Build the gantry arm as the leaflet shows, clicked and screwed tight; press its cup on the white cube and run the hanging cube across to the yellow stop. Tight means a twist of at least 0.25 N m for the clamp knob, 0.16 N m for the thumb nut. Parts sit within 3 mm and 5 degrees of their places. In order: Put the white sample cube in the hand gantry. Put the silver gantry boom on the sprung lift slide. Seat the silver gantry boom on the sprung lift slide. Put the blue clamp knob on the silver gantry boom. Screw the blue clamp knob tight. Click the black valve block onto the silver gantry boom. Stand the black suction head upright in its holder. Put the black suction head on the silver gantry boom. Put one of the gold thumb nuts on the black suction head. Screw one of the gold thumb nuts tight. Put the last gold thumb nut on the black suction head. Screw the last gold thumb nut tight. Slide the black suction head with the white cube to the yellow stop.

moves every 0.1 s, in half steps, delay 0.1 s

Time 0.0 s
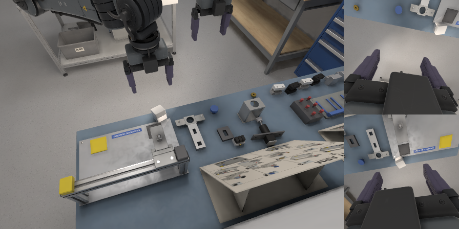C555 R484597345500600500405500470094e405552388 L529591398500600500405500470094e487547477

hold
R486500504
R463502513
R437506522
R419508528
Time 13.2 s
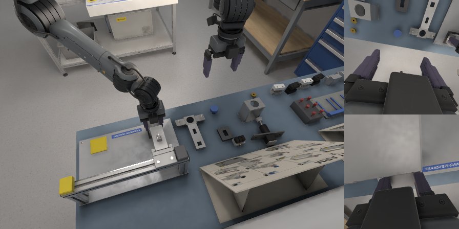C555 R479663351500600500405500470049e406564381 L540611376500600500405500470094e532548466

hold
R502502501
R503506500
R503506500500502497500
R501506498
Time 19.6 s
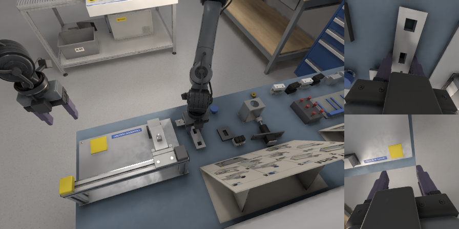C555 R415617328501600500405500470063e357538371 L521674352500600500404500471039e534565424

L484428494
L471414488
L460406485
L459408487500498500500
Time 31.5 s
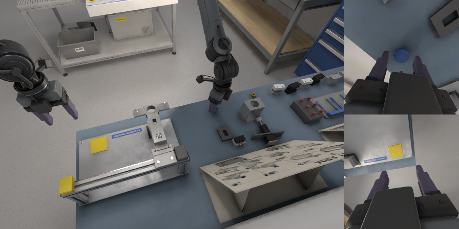C555 R415617328501600500405500470063e357538371 L545668378500600500446500416056e522558445

L500526500
L500516500
L500504500
hold
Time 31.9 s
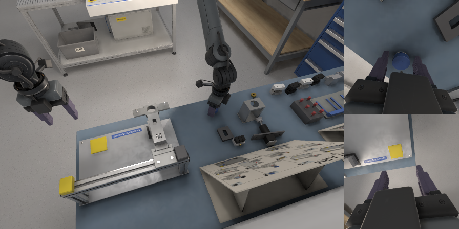C555 R415617328501600500405500470063e357538371 L545672378500600500447500416056e522559443

L499500502500500500476
hold
hold
hold
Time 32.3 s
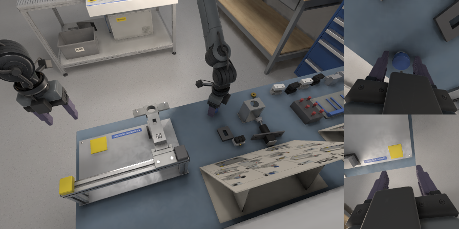C555 R415617328501600500405500470063e357538371 L545672378500600500447500416042e522559443

hold
L500500500500500500493
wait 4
Le510500506
Le529502512
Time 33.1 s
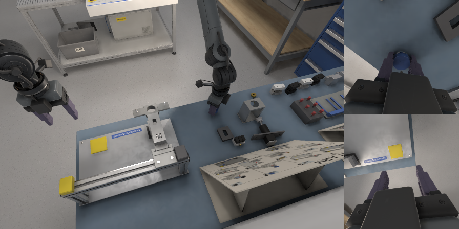C555 R415617328501600500405500470063e357538371 L545672378500600500447500415036e523559444

L503500500e542500515
Le545500512
L500490500e537496515
L499464502e517490527
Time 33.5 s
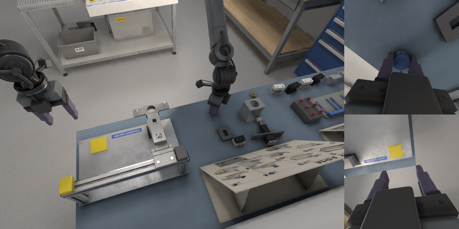C555 R415617328501600500405500470063e357538371 L545670378500600500446500416036e532559447

L491440492500492500500
L473430473500474500500
L453430453500456500500
L440438441501444498500e486506483
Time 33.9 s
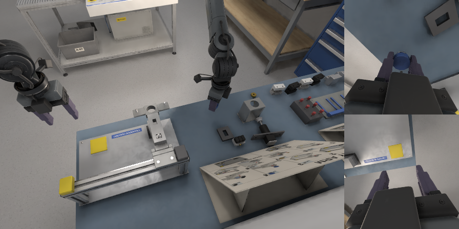C555 R415617328501600500405500470063e357538371 L540657372500600500463500407036e528557450

L435446438501438498500e497512469
L436450436500436500500e501516459
L433450433500436500500e506518450
L433450433500438500500
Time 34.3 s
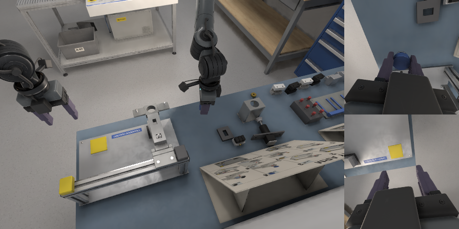C555 R415617328500600500405500470063e357538371 L525645358500600500511500401036e528560442

L435448435500438500500
L436450436501438498500
L436450436501436498500
L435448435500436500500
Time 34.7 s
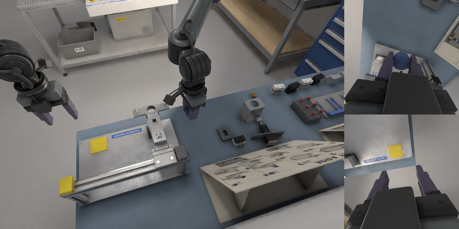C555 R415617328500600500405500470063e357538371 L509632342500600500561500421036e532565424

L433448436500438500500
L435450435500438500500e509496396
L436450433502436501500e498490407
L436452436502436501500e483486415
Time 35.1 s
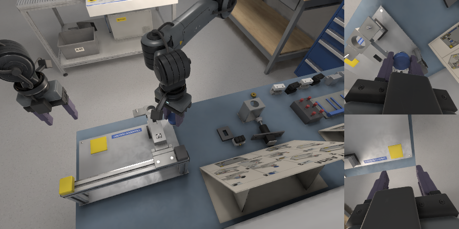C555 R415617328500600500405500470063e357538371 L496623330500600501588500452036e534564401

L444466445500446500500e467484436
L466502466500466500500e451490477
L485526487499484502500e450498507
L496522499e473502511
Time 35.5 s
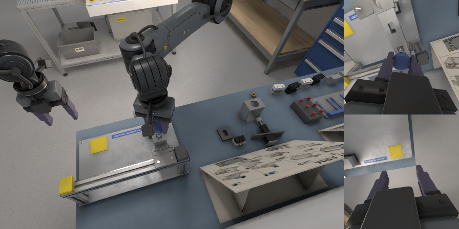C555 R415617328500600500405500470063e357538371 L488622322499600501598501479036e524562394

Le493500505
hold
hold
hold
Le508502506
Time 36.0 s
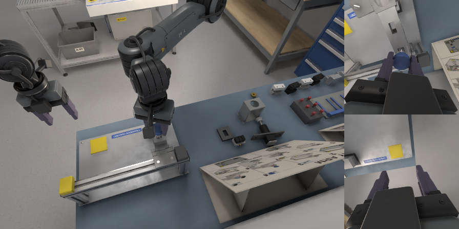C555 R415617328501600500405500470063e357538371 L488622322500600500598500479036e523562394

Le514504512
Le513504513
Le510504513
L500510500
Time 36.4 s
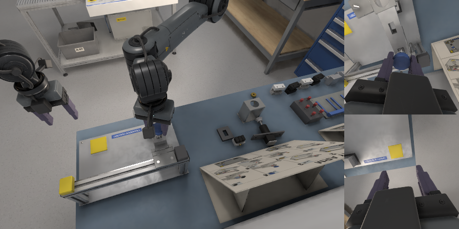C555 R415617328501600500405500470063e357538371 L488622322500600500598500479036e526563397

L500520500
L499520502
L499518502
L500516500
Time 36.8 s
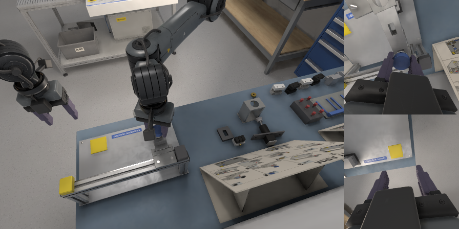C555 R415617328501600500405500470063e357538371 L488626322500600500598500479036e523563399

L500514500500506500500
L501508498498542499500
L500502500498584499500
L500502500500604500500
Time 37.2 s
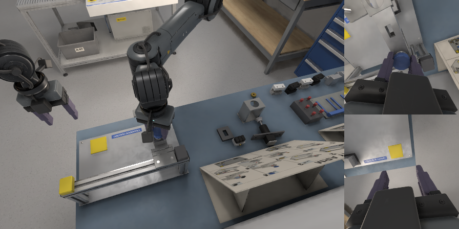C555 R415617328501600500405500470063e357538371 L488628322500600500591500458036e524563400

L500502500500610500500
L500502500500610500500
L500502500500610500500
L500502500500610500500
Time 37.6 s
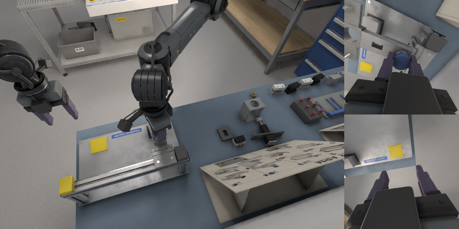C555 R415617328501600500405500470063e357538371 L488628322500600500521500402036e527564402

L500502500500610500500
L500502500500610500500
L500502500500610500500
L500502500500610500500
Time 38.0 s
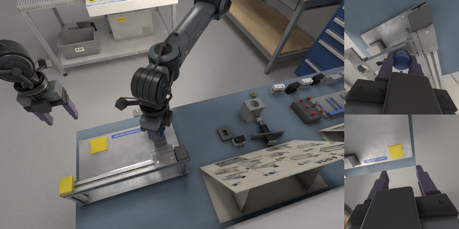C555 R415617328501600500405500470063e357538371 L488628322500600500442500418036e529564402

L500502500500610500500
L500502500500610500500
L500502500500610500500e507496480
L500502500500608500500
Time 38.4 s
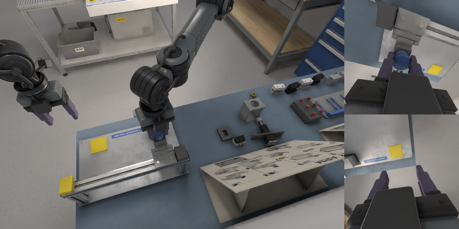C555 R415617328501600500405500470063e357538371 L488628322500600500403500478036e530564400

L500502500500608500500
L500502500500610500500
L500502500500610500500
L500502500500608500500
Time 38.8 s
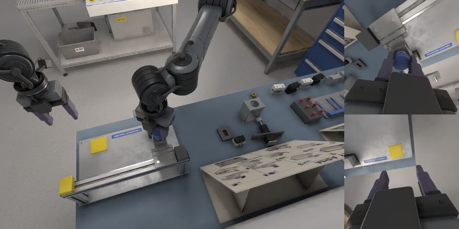C555 R415617328501600500405500470063e357538371 L488628322500600500424500565036e531562394

L500502500500608500500
L500502500500610500500e519486453
L502502501500610500500e518486460
L502502501500610500500e510494479
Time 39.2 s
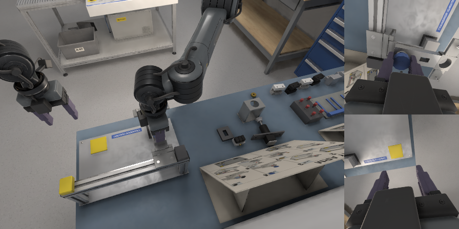C555 R415617328501600500405500470063e357538371 L488628322500600500486500599036e534560386

L502502501500608500500e502498494
L502502501500608500500e500500500
L503502500500608500500e500500500
L503502500500608500500e499500502
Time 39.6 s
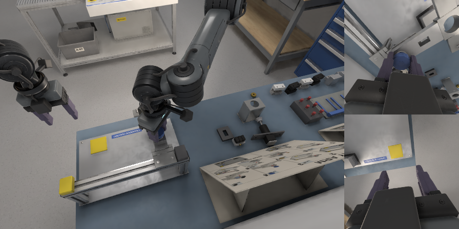C555 R415617328501600500405500470063e357538371 L488628322500600500564500577036e534560385

L501500498500608500500e500500500
L501500498500608500500e500500500
L501500498500610500500e500500500
L501500498500610500500e500500500
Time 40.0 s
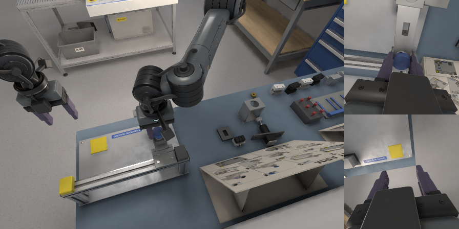C555 R415617328501600500405500470063e357538371 L488628322500600500600500495036e534560385

L501500498500608500500e500500500
L500500500500608500500e500500500
L500500500500604500500e506496490
L500500500500568500500
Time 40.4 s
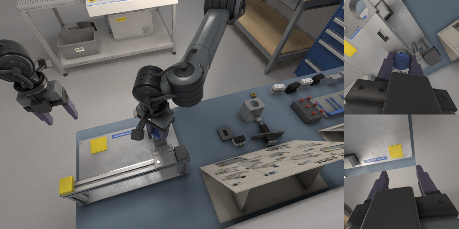C555 R415617328501600500405500470063e357538371 L488628322500600500572500430036e535560385

L500500500500526500500
hold
hold
hold
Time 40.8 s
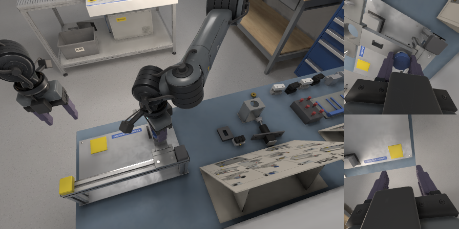C555 R415617328501600500405500470063e357538371 L488629322500600500556500417036e535559383

hold
hold
hold
L498500499500500500510
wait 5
L502500501500478500500
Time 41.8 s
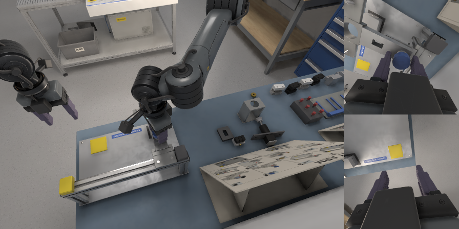C555 R415617328501600500405500470063e357538371 L488629322500600500556500417046e535559383

L500500500500436500500
L499502502500404500500e480516546
L499500502500392500500
L500500503500390500500
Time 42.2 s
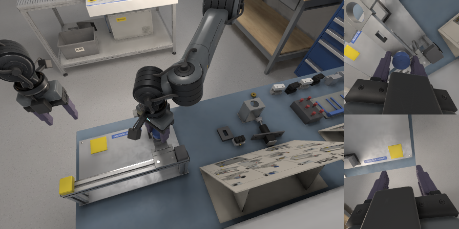C555 R415617328501600500405500470063e357538371 L488629322500600501590501457046e531562391

L500500500498392499500
L500500500500394497500
L502500501500392500500
L500500500498392499500
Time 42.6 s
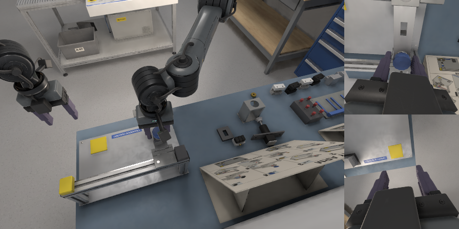C555 R415617328501600500405500470063e357538371 L488628322499600501588500547046e530563398

L500502500498394499500
L498500499498394499500
L500500500500392500500
L500500500500392500500
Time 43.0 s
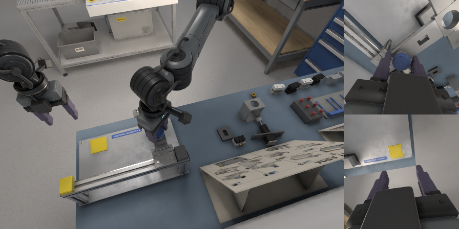C555 R415617328501600500405500470063e357538371 L488629322500600500535500594046e530564401

L499500502500392500500
L500500500498392499500
L500500500498394499500
L501500498500394500500
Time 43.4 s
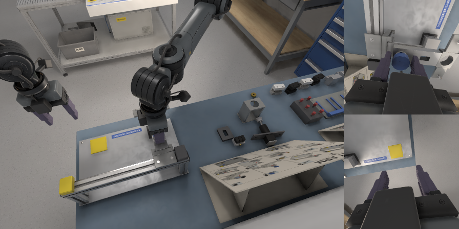C555 R415617328501600500405500470063e357538371 L488629322500600500455500589046e529564403

L498500499500392500500
L500500500500392500500
L500500500500392500500e482496490
L500500500501392498500
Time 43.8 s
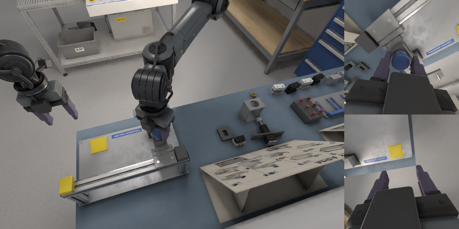C555 R415617328501600500405500470063e357538371 L488629322499600500404499527046e526564402

L498498499501392498500
L501500498498392499500
L500500500498394499500e485496493
L499500502500394500500e494498495
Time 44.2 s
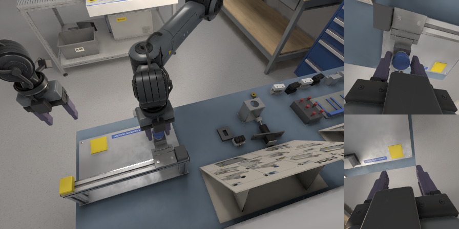C555 R415617328501600500405500470063e357538371 L488629322500600499415499447046e521562399

L502500501500392500500e498498496
L500500500500392500500e501498498
L500500500500392500500e503500500
L500500500500392500500e503500500
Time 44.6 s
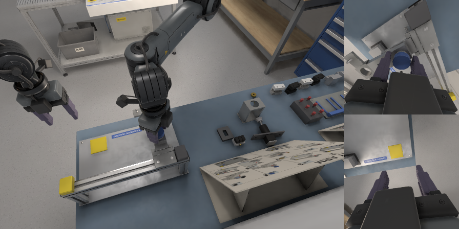C555 R415617328501600500405500470063e357538371 L488629322500600500481500402046e521562399

L500500500500392500500e503500500
L500500500500392500500e498500499
L502500501500390500500e498500499
L500500500500390500500e500500500
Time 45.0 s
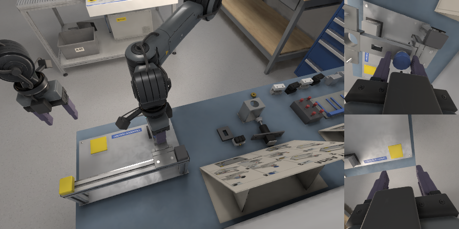C555 R415617328501600500405500470063e357538371 L488629322500600500559500419046e521562399

L500500500500392500500e502500501
L500500500500412500500e502500501
L500500500500456500500
L500500500500488500500
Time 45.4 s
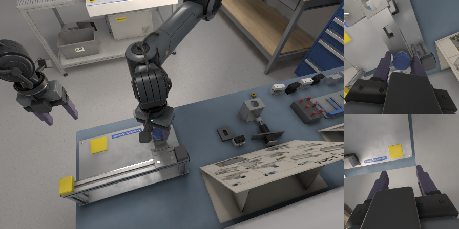C555 R415617328501600500405500470063e357538371 L488629322500600500597500477046e521562399

hold
L500500500500500500486
hold
hold
hold
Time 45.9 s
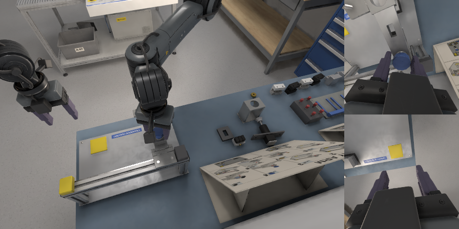C555 R415617328501600500405500470063e357538371 L488629322500600500598500479037e521562399

hold
hold
L499500502500522500492
L499500502500566500500
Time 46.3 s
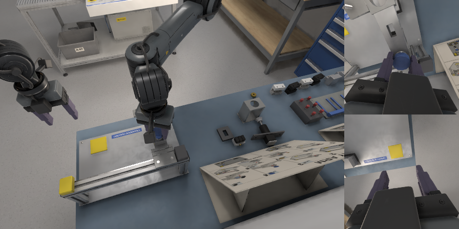C555 R415617328501600500405500470063e357538371 L488629322500600500596500472037e522562399

L499500502500598500500
L500500500500606500500
L500500500500608500500
L499500502500608500500
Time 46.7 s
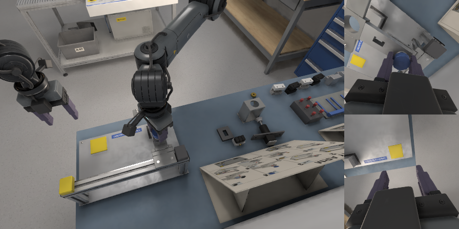C555 R415617328501600500405500470063e357538371 L488629322500600500549500413037e526563401

L499500502500608500500
L499500502500608500500
L499500502500608500500
L499500502500608500500
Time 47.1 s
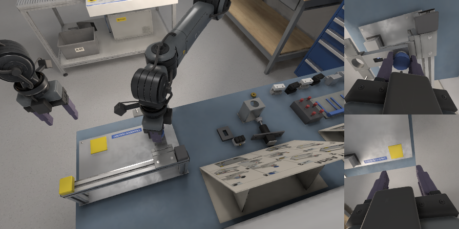C555 R415617328501600500405500470063e357538371 L488629322500600499469500405037e529564402

L499500502500608500500
L499500502500608500500
L499500502500608500500
L499500502500608500500
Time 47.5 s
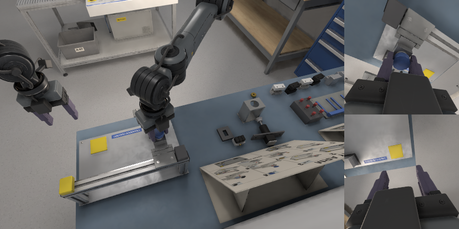C555 R415617328501600500405500470063e357538371 L488629322500600499409500459037e530564401

L499500502500608500500
L499500502501608498500e502496476
L499498502501608498500
L499498502500608500500
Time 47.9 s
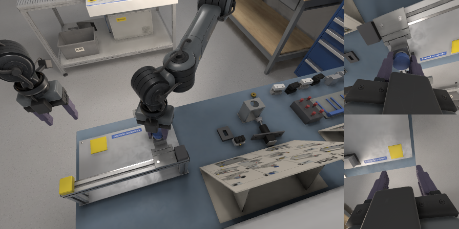C555 R415617328501600500405500470063e357538371 L488629322500600500413500549037e531563397

L499498502500608500500
L499498502500608500500e508490462
L500498500500608500500
L500498500500608500500
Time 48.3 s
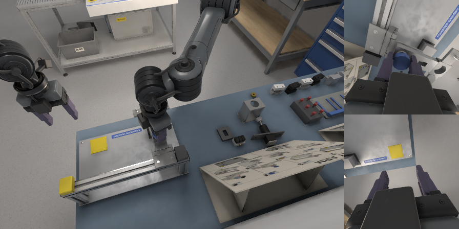C555 R415617328501600500405500470063e357538371 L488629322500600500477500597037e533561389

L500498500500608500500e513490469
L500498500500608500500e505496488
L500498500500608500500e498500499
L500498500500608500500e496502502
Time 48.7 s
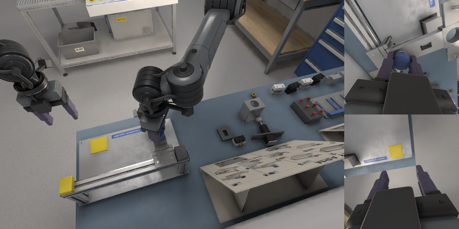C555 R415617328501600500405500470063e357538371 L488629322500600500556500583037e534560385

L500498500500608500500e497500503
L500498500500608500500e499500502
L500498500500608500500e497500500
L500498500500608500500e496502502
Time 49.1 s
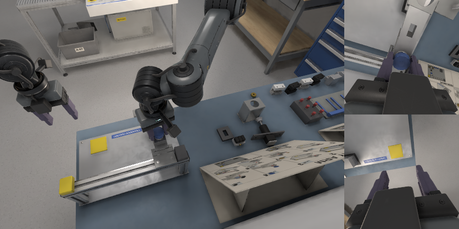C555 R415617328501600500405500470063e357538371 L488629322500600500597500525037e534560385

L500498500500608500500e496500502
L500498500500608500500e500498497
L500498500500610500500e500496494
L500498500500610500500e500496494
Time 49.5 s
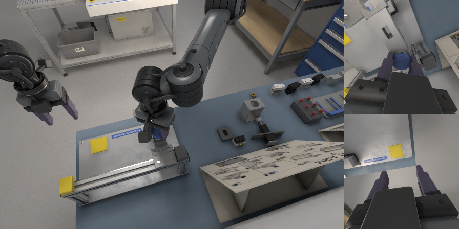C555 R415617328501600500405500470063e357538371 L488629322500600500584500446037e535560385

L500498500500588500500e500496494
L500498500501544498500
hold
hold
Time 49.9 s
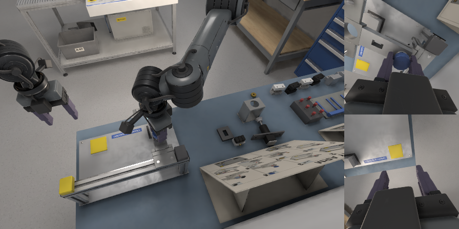C555 R415617328501600500405500470063e357538371 L488629322500600500556500417037e535559384

L500498500500500500500
hold
L500498500500500500510
L500498500500500500509
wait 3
L499500502
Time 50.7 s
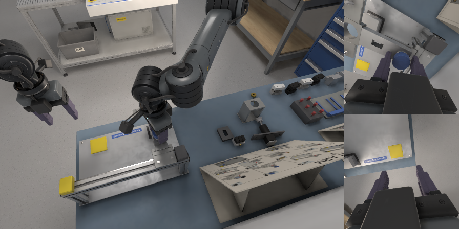C555 R415617328501600500405500470063e357538371 L488629322500600500556500417046e535559384

L499500502500480500500
L500500500500436500500
L500500500500402500500
L499500502500392500500
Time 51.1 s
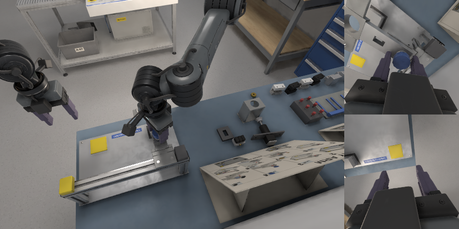C555 R415617328501600500405500470063e357538371 L488629322500600500579500439046e533561389

L500500500500392500500
L500500500498394499500
L500500500498392499500
L502500501498392499500
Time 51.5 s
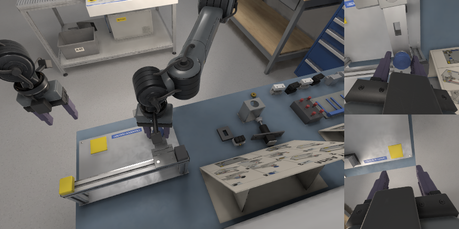C555 R415617328501600500405500470063e357538371 L488629322500600501598500517046e530563396

L502500501500394500500
L500500500500394500500
L498500499498392499500
L500500500498392499500
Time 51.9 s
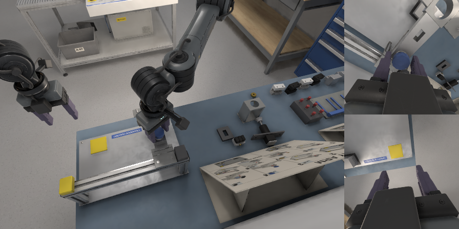C555 R415617328501600500405500470063e357538371 L488629322500600501554500584046e530564400

L500500500498392499500
L500500500500392500500
L500500500500392500500
L500500500500394500500
